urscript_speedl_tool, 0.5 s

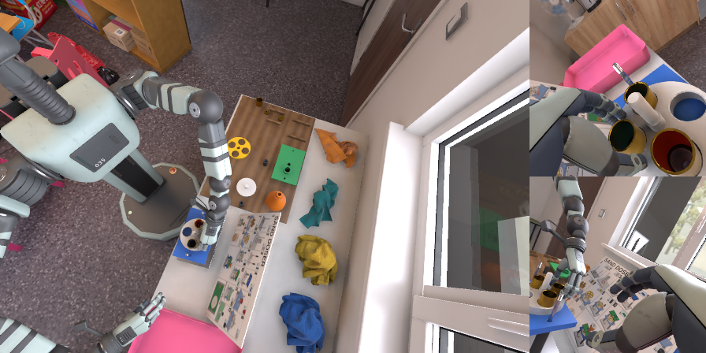R -256 823 -99, 27 75 60, 82 -51 27, 50, tips 13 8 105, 20 71 105, 5 71 105, -8 34 55. L -134 929 100, -20 98 1, 13 2 99, 45, tips 12 -10 105, 20 -67 105, 6 -67 106, -9 -35 49. Base. Camera 1829, 9 93 35, 100 -10 0

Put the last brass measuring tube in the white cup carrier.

speedl(in_tool([0.000, 0.000, 0.000, 0.00, 0.00, 0.00]), a=5) # right
rq_move(98) # right
set_thumb([0.000, 0.000, 0.000]) # right
set_index([0.000, 0.000, 0.000]) # right
set_middle([0.000, 0.000, 0.000]) # right
set_ring([0.000, 0.000, 0.000]) # right
speedl(in_tool([0.004, -0.001, -0.024, 0.00, 0.00, 0.00]), a=5) # left
rq_move(99) # left
set_thumb([0.000, -0.002, 0.000]) # left
set_index([0.000, 0.000, 0.000]) # left
set_middle([0.000, 0.000, 0.000]) # left
set_ring([0.002, 0.002, 0.008]) # left
set_base([0.000, 0.000, 0.000])
